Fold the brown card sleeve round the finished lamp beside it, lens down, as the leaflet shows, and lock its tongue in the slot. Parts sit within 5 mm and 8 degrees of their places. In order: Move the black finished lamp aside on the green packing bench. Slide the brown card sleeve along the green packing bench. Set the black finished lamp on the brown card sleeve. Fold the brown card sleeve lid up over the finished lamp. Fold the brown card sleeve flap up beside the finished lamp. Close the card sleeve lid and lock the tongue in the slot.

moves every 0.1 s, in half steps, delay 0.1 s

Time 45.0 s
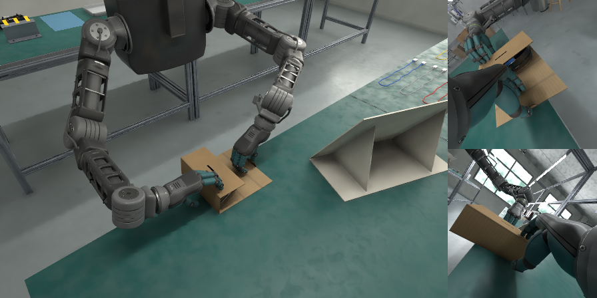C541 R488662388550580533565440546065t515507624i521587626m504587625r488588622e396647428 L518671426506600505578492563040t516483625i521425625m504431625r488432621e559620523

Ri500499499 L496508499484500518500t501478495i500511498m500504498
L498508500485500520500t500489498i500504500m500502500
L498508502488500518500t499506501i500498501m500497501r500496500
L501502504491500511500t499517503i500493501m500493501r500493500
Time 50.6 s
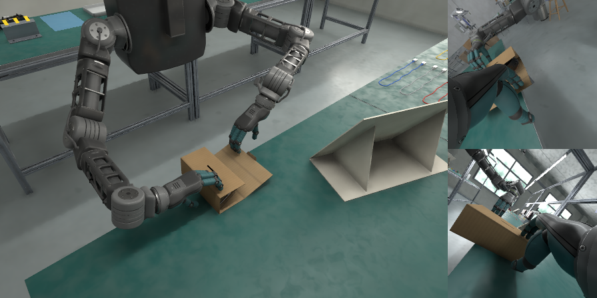C541 R488662387550580533566440546065t515507624i521587625m504587625r488588622e396646428 L519667446500600500578500563075t515498624i521408625m504408625r488407621e570618543

L505518507e503500506
Ri500499501 L501506504
Lm499501501
hold
Rm500484498
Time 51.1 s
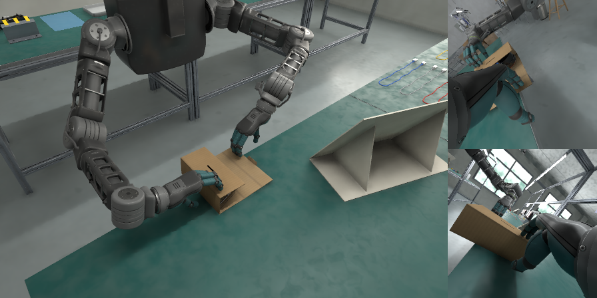C541 R488662387550580533566440546065t515507624i521587625m504587625r488588622e396647428 L520670447500600500578500563075t515498624i521408625m504408625r488407621e570619544

hold
L499500504
hold
hold
L498502502m501500499
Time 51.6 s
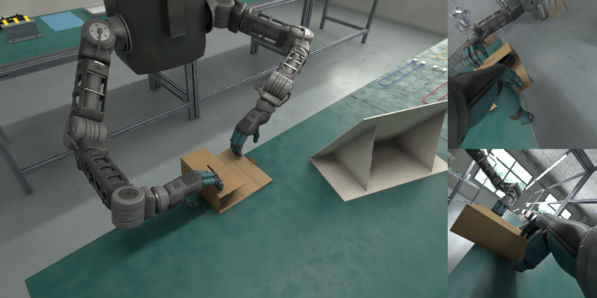C541 R488662388550580533566440546065t515507624i521586626m504587625r488588622e396647428 L519670447500600500578500563074t515498624i521408625m504409625r488407621e570619544

hold
Lt500494500i500507500m500506500r500506500
L498498498t500488500i500513500m500512500r500512500
L495496493i500513500m500512500r500512500
L496494488t500489500i500512500m500512500r500512500
Ri500500499 L498496486t500490500i500511500m500512500r500512500
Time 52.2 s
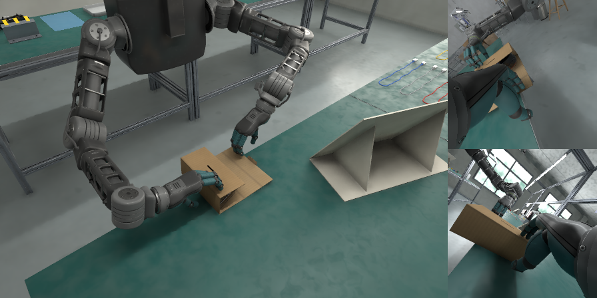C541 R488662388550580533566440546065t515507624i521586626m504587625r488588622e396647428 L519670446500600500578500563052t515487624i521421625m504420625r488419621e570619543

L502500484t500491500i500505500m500505500r500505500
L505502479498500502500t500496500i500505500m500505500r500505500
L509502477t500497500i500502500r500503500
L511502474t500499500i500501500m500501500
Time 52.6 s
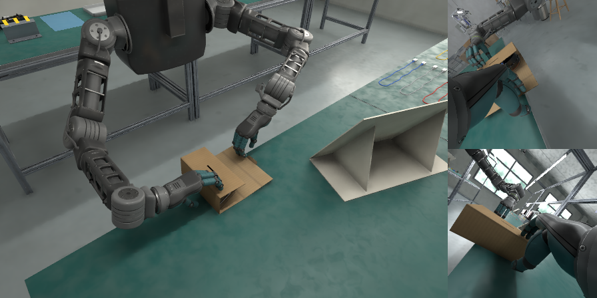C541 R488662388550580533566440546065t515507624i521587625m504587625r488588622e396647428 L520669442499600499578501563034t515478625i521430625m504429625r488428622e569619540

L511502474t501493498i500504499m500502499
L513502474498500502500t501487497i500507499m500504499
Ri500500501 L513502474t501487497i500508498
L511504476498500502500i500504499
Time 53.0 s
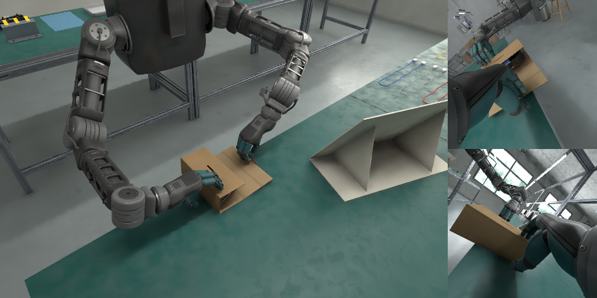C541 R488662388550580533566440546065t515507624i521587625m504587625r488588622e396647428 L522669436498600499578502563020t516469623i521435624m504432624r488430621e567620536

L508504481t499508502i500494501m500498501
L504506485t499511503m500497501
Rm499485499 L503506492
L497508494
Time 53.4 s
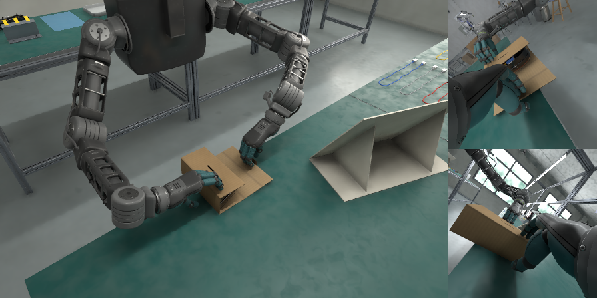C541 R488662388550580533566440546065t515507624i521587626m504587625r488588622e396647428 L524670432498600498578503563027t515474624i521432625m504432625r488430621e565621533

L496510499m500498500
L494512499498500500500
L494510497498500502500
L491506495498500502500m500500501e497498494
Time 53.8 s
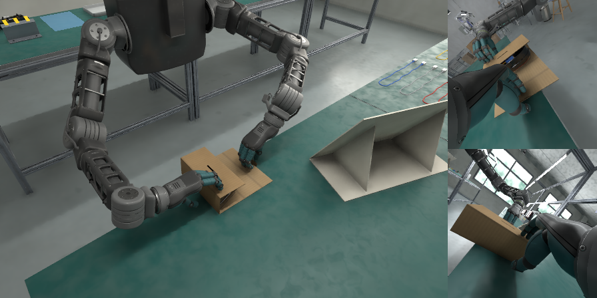C541 R488662388550580533565440546065t515507624i521587626m503587625r488588622e396647428 L523672431497600498578503563030t515476625i521431625m504430625r488430621e564622532

Rm500484498 L491502495498500502500m500501500
hold
L496504501t500498500
Ri500499499
hold
Rm500485499 Lt500497499
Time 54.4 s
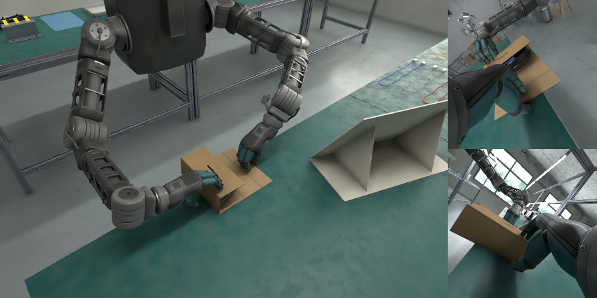C541 R488662388550580533565440546065t515507624i521587625m504587625r488588622e396646428 L522672430496600497578505563031t515477625i521431625m504431625r488430621e564622531

L496504501
R496520503499502508500i500500501 L492504497503500496500
L487502494509500491500
Rm501485499 L485500490512500486500
L485498490512500484500
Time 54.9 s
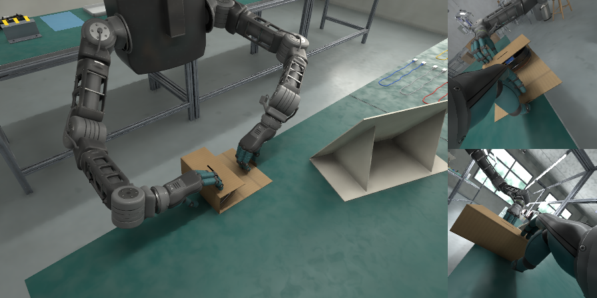C541 R488662388550580533566440546065t515507624i521587625m504587625r488588622e396646428 L521672429499600500578501563028t515475624i521432625m504431625r488430621e563621529

L480500489i500498501m500499501
L478500489t499500500i500497501
L483504492497500506500
L489506495490500513500
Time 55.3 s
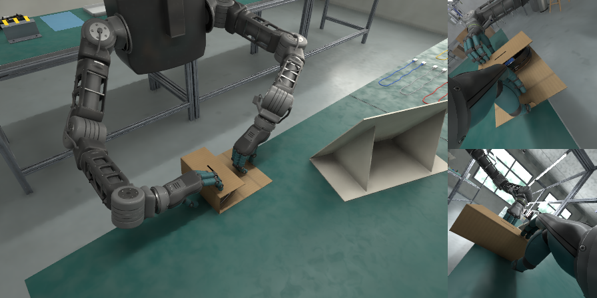C541 R488662387550580533566440546066t515507624i521587626m505587625r488588622e396646428 L518671426506600505578492563030t515477624i521432625m504431625r488430621e559618523

Rm500484498 L496508501484500518500t500497500
L498508502483500521500m500499500
L499510504488500516500
L499512504493500511500t499494500i500501500
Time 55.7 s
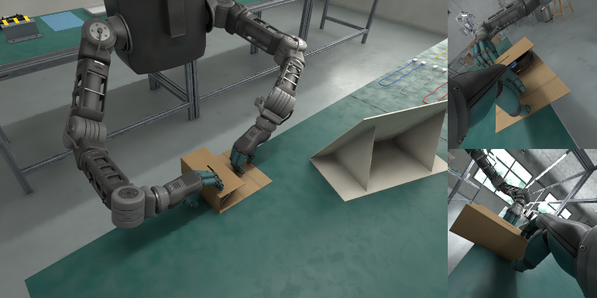C541 R488662387550580533566440546065t515507624i521587626m505587625r488588622e396646428 L517671425495600496578506562034t515479625i521430626m504431626r488430621e561623527

Rm499485499
Lt499493500
Ri500499499 L494516503498500502500t499492499
hold
R496520503 Lt498491498
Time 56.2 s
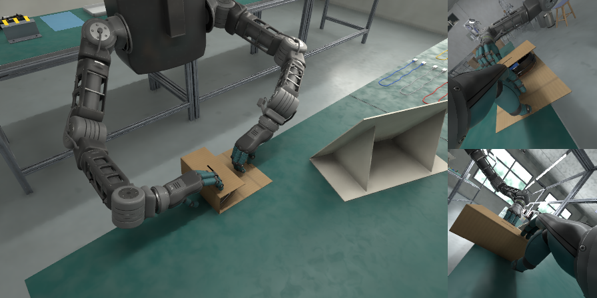C541 R488662388550580533566440546065t515507624i521587625m504587625r488588622e396647428 L517671425492599493577511562033t516479625i521431626m504430625r488430621e561624528

L494516503500500500500
L495514505507500493500t498490498
Ri500500501 L497510506514500484500e495472478
L501504506517500478500
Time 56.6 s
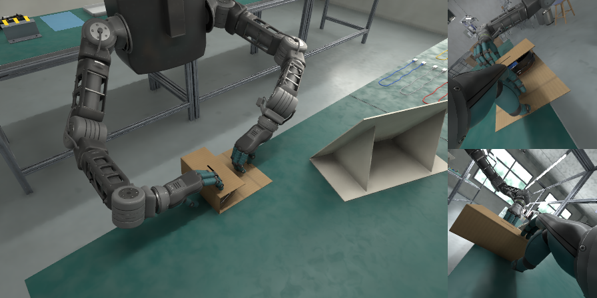C541 R488662388550580533566440546065t515507624i521586625m504587625r488588622e396646428 L517671426496600497578505563030t514476624i521431626m504430625r488430621e561623527

L505498507517500478500
Rm500485499 L514496514509500489500
L519498520498500500500t501500500
L521500519493500509500t501502500
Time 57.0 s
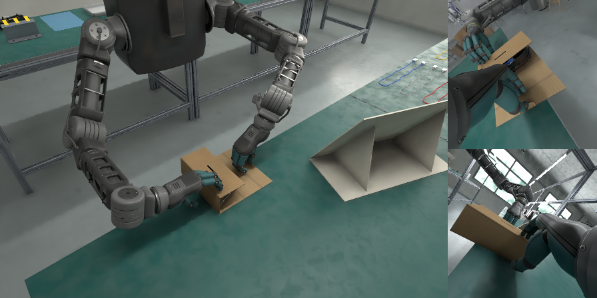C541 R488662387550580533566441546066t515507624i521587626m504588626r488588622e396646428 L519671428507600506577491563023t514469623i521431626m504430625r488430621e560617523

L516500514491500511500t501505501
L509500509493500509500t501506501
L505500505495500507500
L501502504
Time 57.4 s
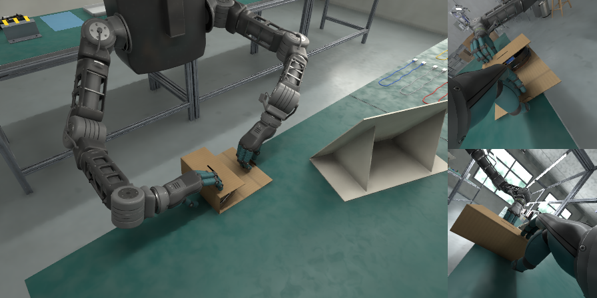C541 R488662387550580533566440546066t515507624i521587626m504588625r488588622e396646428 L522670430501600500578499563028t515474624i521431626m504430625r488430621e563619529

Ri500499500m499484498
hold
hold
Ri500499500m500484498 L503500504491496509500t500504500i500496500m500497500r500497500
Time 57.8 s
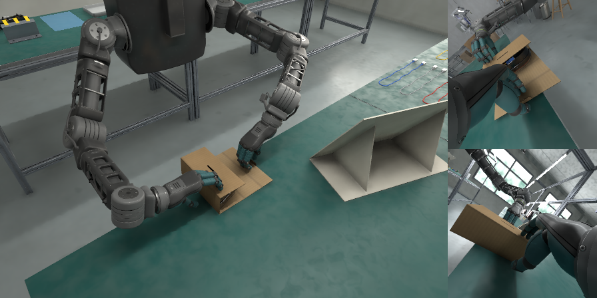C541 R488662388550580533566440546066t515507624i521587625m504587625r488588622e396646428 L522671430500600500578500563029t515475624i521431626m504430625r488430621e563620530

L505498505483490521500
L507498509477486527500t500503500i500497500m500498500
L505496507475484528500
L505498505473484528500e512536557
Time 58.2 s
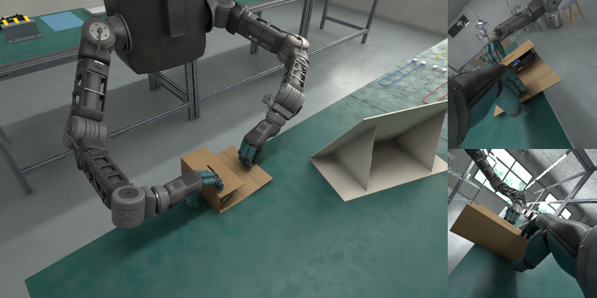C541 R488662388550580533566440546065t515507624i521587625m504587625r488588622e396646428 L523670430487598487572518567036t515479624i521427626m504428625r488427621e565625536

L503498508473484528500
L505498507473486526500
L501498506477488521500
L494500497484492514500
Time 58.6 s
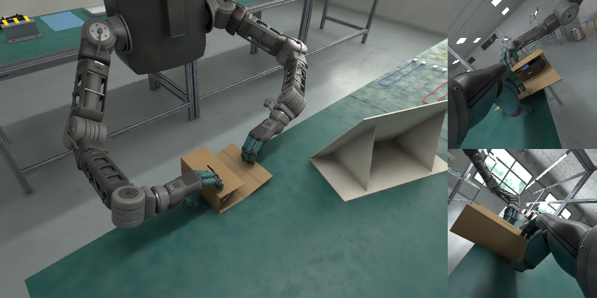C541 R488662388550580533566440546065t515507624i521587625m504587625r488588622e396647428 L523669430472590467559543568036t515479624i521427626m504428625r488427621e567633548

L481498491491498509500
L470488484495504505500
L465474482496508503500
L468450486496510503500
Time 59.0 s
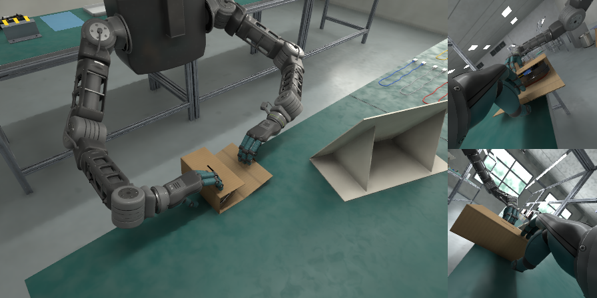C541 R488662388550580533566440546065t515507624i521587625m504587625r488588622e396647428 L519667427467586461556551565036t515479624i521427626m504428625r488427621e565637549

L468430488496514503500
Ri501499500 L464426485498514502500e499470462
L455434478500514502500
L447448469500512500500
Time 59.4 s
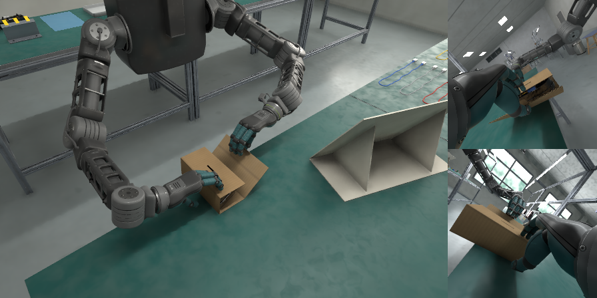C541 R488662388550580533566440546065t515507624i521587625m504587625r488588622e396646428 L512654424462585463561553559037t515479624i521427626m504428625r488427621e564634543

Rm500484499 L441458464502512500500
Ri500499500 L440470462504510497500t500499500
L445482463503508496500
L460492473t500498500
